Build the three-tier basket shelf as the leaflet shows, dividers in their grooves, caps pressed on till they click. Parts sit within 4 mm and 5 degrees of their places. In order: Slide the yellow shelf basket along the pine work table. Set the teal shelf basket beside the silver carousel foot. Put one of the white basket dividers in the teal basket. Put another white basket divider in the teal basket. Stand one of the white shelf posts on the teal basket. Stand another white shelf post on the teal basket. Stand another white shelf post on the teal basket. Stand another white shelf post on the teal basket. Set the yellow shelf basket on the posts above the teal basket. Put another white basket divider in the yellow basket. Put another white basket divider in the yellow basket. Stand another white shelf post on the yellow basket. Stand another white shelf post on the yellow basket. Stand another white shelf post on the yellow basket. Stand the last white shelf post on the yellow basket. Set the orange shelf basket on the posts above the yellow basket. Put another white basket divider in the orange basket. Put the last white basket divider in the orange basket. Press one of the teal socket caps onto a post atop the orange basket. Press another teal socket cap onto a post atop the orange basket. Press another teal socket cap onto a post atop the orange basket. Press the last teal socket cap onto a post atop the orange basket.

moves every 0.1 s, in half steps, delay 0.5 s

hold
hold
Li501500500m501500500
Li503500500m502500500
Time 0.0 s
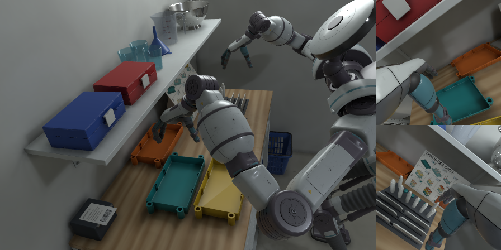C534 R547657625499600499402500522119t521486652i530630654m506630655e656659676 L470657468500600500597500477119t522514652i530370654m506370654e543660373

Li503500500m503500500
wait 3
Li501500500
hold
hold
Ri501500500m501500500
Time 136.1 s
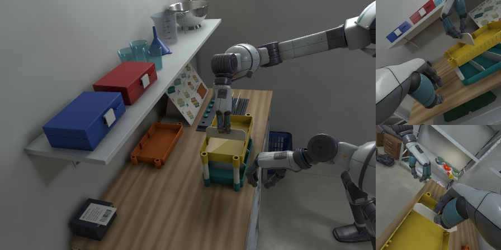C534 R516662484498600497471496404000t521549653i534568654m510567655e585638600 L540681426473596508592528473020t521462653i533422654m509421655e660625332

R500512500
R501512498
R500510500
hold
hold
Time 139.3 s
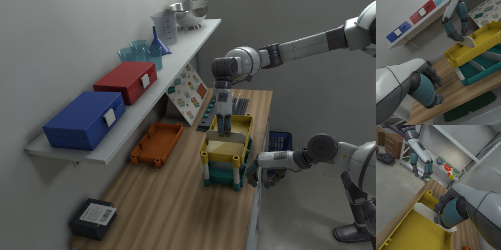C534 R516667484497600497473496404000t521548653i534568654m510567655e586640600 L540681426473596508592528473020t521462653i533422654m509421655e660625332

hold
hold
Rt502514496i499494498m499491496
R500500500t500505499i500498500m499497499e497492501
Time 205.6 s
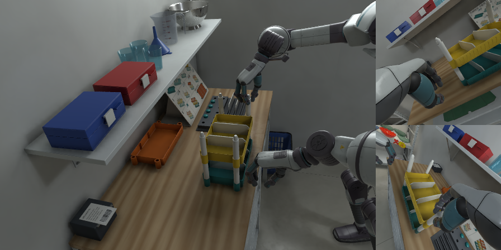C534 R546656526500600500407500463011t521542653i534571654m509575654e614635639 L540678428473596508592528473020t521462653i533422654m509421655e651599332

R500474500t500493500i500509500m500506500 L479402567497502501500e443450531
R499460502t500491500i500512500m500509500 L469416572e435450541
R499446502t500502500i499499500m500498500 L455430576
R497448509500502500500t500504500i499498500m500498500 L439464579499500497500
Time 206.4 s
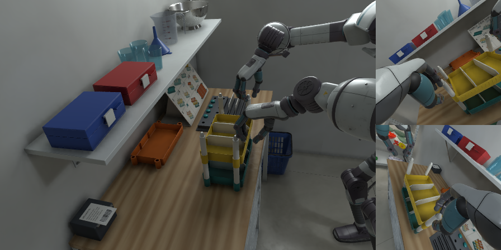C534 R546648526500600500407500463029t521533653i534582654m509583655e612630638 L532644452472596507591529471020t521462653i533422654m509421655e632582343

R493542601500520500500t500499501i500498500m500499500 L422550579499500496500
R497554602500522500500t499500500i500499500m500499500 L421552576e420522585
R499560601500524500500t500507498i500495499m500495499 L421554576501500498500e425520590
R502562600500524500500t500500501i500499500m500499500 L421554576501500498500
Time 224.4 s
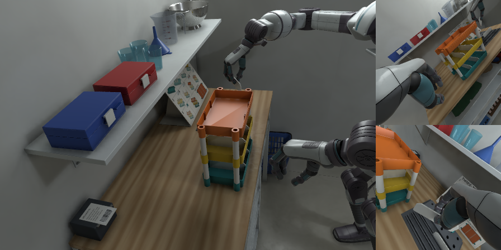C534 R538653578500600494403499475000t521549652i533568655m508568654e649618663 L554651401477597511576525439020t522462653i534422654m509422654e685601325

R479438402499466504500
R477450395499466504500
R476466390499466504500e408504428
R474478385500468506500e412504423
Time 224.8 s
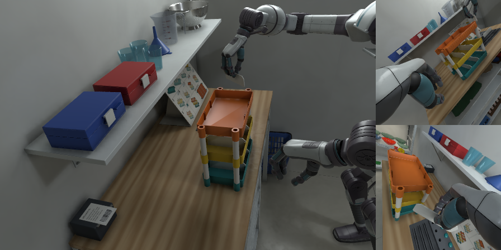C534 R535636561502600492412497452000t521549652i533568655m508568654e633620655 L553651401477597511576525439020t522462653i534422654m509422654e685601325

R474490383502470507500e417506421
R475496382502470507500e421508416
R475500382500470506500e426506413
R475502382499470508500
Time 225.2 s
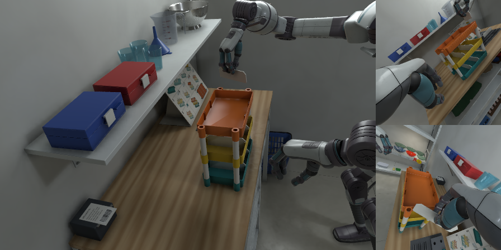C534 R530625540501600491427495432000t521549652i533568655m508568654e614622642 L553651401477597511576525439020t522462653i534422654m509422654e685601325

R474504383499470508500
R476506386500472506500
R479506395500474506500
R482508411500478506500
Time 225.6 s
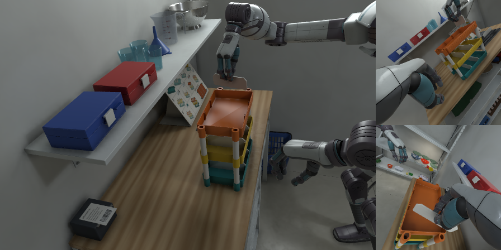C534 R525624517499600493443493418000t521549652i533568655m508568654e597622626 L553651401477597511576525439020t522462653i534422654m509422654e685601325

R488514443501486504500
R493520470499492502500e490502480
R499514491499498502500e499502497
hold
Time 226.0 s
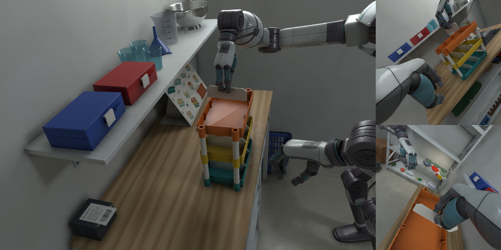C534 R519625494497600492461492408000t521549652i533568655m508568654e585624607 L553651401477597511576525439020t522462653i534422654m509422654e685601325

R500500500
hold
hold
hold
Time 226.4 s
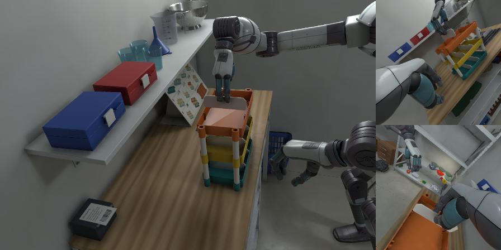C534 R517628486495600493468491406000t521549652i533568655m508568654e582624601 L553651401477597511576525439020t522462653i534422654m509422654e685601325

R499504497500498500500
R498508493501498498500t501516495i498490496
R495512490501496496500
R495510490
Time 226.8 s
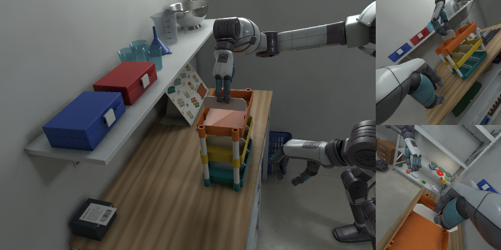C534 R517628486495600492468491406000t521549652i533568655m508568654e582624601 L553651401477597511575525439020t522462653i534422654m509422654e685601325

hold
R501502498
hold
hold
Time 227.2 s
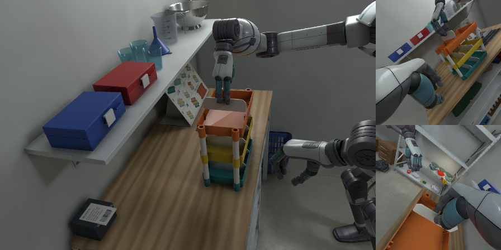C534 R517630485496600493469492405000t521549653i533568654m508568654e581625599 L554651401477597511575525439020t522462653i534422654m509422654e685601325

hold
R498502499
R500504500503502499500
R500506500
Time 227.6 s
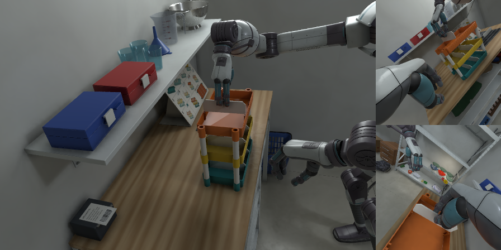C534 R517631484497600493469492405000t521549653i533568654m508568654e581625598 L553651401477597511575525439020t522462653i534422654m509422654e685601325

R500508500
R500512500
R500514500
R500510500
hold
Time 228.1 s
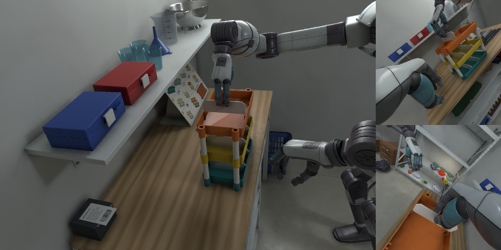C534 R517631484497600494469493405000t521549653i533568654m508568654e581625598 L553651401477597511575525439020t522462653i534422654m509422654e685601325

hold
hold
R500510500
R500520500
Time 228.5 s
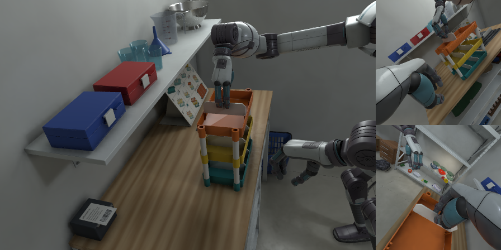C534 R517633484497600494469493405000t521549653i533568654m508568654e581626598 L553651401477597511575525439020t522462653i534422654m509422654e685601325

R500528500
R500526500
R500524500
R500520500
R500514500
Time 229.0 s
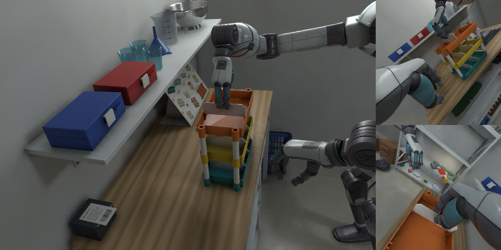C534 R517635484497600494469493405000t521549653i533568654m508568654e582627598 L554651401477597511575525439020t522462653i534422654m509422654e685601325

hold
hold
hold
R500500500t501508497i499495498m500496498
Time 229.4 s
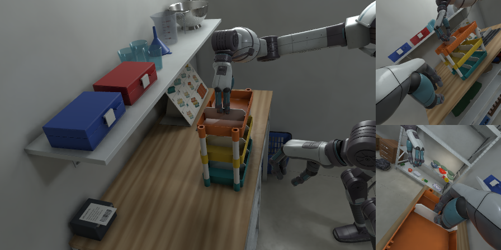C534 R517640484497600494469493405000t521549653i533568654m508568654e582630599 L553651401477597511575525439020t522462653i534422654m509422654e685601325

Rt500499500i500499500m500499500
Ri500501500m500501500
hold
R500498500t500500499i500501500m500501500
R500496500t500499500i500501500m500501500
R500484500t500495500i500505500m500505500
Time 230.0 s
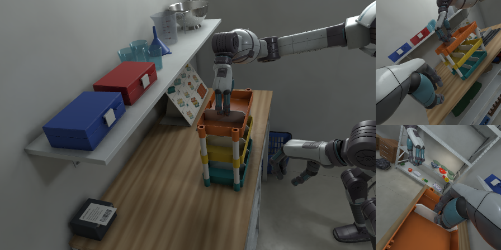C534 R517641484497600494469493405000t521548653i533568655m508568654e583630599 L554651401477597511575525439020t522462653i534422654m509422654e685601325

R499472502t500494501i500506500m500506500
R501460509500502500500t500496500i500504500m500504500
R504458520500506500500e502474518
R508466549498514499500e516480546
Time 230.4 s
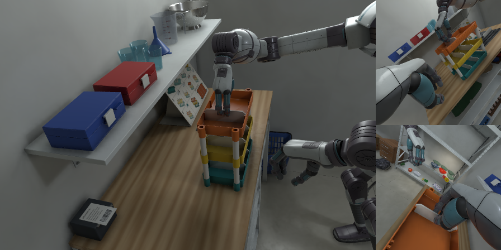C534 R517641484497600494468493405003t521546653i533569655m508570654e582630599 L553651401477597511575525439020t522462653i534422654m509422654e685601325

R513478579498522499500m501500500
R519492606499530497500
R519494617499534497500
R520502621499534497500
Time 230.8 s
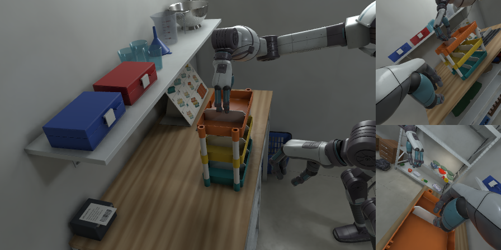C534 R517635485497600494468493406013t521541653i533575655m508575654e582627600 L553651401477597511575525439020t522462653i534422654m509422654e685601325

R520504619499534497500e573494597
R519506618501536498500
R519508618501536498500
R519518617501536498500
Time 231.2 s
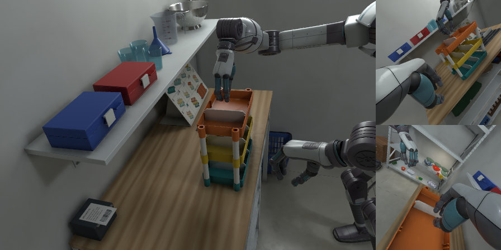C534 R520631501496600494452493412013t521541653i533575655m509575654e591626616 L553651401477597511575525439020t522462653i534422654m509422654e685601325

R517524616499536497500
R517536611501536496500 L500500500
R516548609501536496500e585490565
R515560604501536496500e586488559
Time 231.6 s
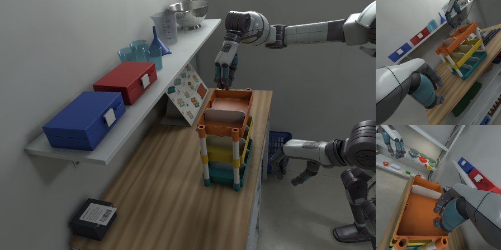C534 R524632525496600494432492427013t521541653i533575655m509575654e606625635 L553651401477597511575525439020t522462653i534422654m509422654e685601325

R512566601501534498500
R513570598503534499500
R512572595503534497500
R512574593503536497500
